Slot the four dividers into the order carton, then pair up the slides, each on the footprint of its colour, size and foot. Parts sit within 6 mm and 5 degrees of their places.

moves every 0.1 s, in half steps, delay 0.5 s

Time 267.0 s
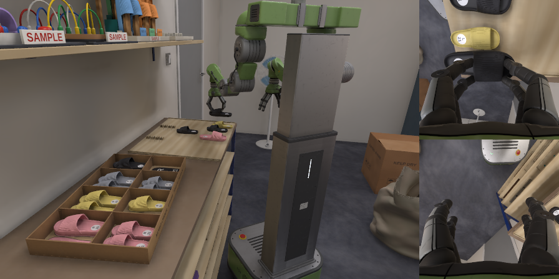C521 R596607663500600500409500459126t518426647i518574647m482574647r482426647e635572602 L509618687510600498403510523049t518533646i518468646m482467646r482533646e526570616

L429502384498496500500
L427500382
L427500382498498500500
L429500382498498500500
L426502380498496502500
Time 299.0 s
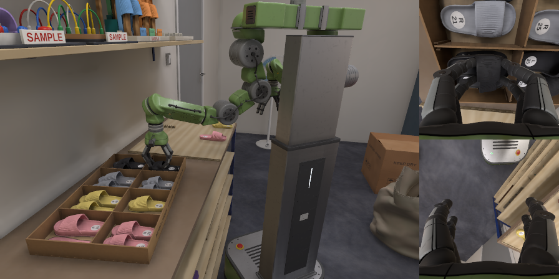C521 R590607641500600500409500459126t518426647i518574647m482574647r482426647e629572581 L447633508501600500400501507041t518528646i518471646m482470646r482528646e518583535

hold
Lt500499500m500503500r500498500
Li500501500m500501500r500499500
Lt500501500i500499500m500499500r500501500
Lt500501500i500498500m500499500
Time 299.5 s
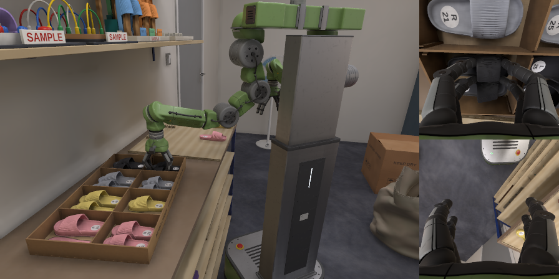C521 R590607641500600500409500459126t518426647i518574647m482574647r482426647e629572581 L447639508500600500400500507041t518528646i518471646m482469646r482528646e518584535

Lt500502500i500497500m500498500r500502500
Lt500502500m500498500r500503500
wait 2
L502496500m500501500r500502500
L502488500
L502478500
L502462500t500501500i500499500r500501500
L502448500m500499500
L501442506
L502446518t500501500i500499500
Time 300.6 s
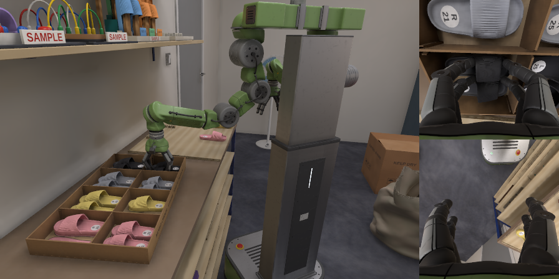C521 R590607641500600500409500459126t518426647i518574647m482574647r482426647e629572581 L447638508500600500400500507047t518531646i518469646m482467646r482532646e518584535

L504460548502500500500
L508476578
L512490609500502500500
L514496627
L519500635502502500500
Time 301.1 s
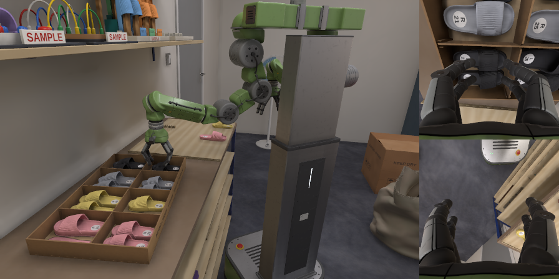C521 R590607641500600500409500459126t518426647i518574647m482574647r482426647e629572581 L447626509500600500400500507048t518532646i518468646m482467646r482532646e518579535

L523500636502502500500
L527500636502504500500
L529500633
L533500633
L535500633502502500500
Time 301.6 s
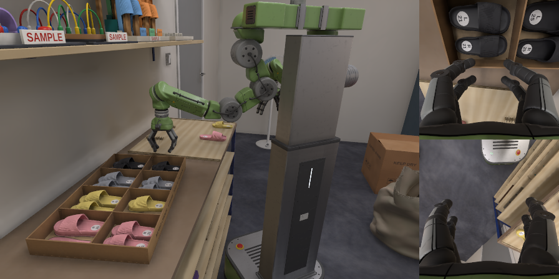C521 R590607641500600500409500459126t518426647i518574647m482574647r482426647e629572581 L450623537500600499400500508049t518533646i518467646m482467646r482532646e524580542

L539498632
L543498632502504498500
L547498631
L549500629504502499500
L553500628504502499500
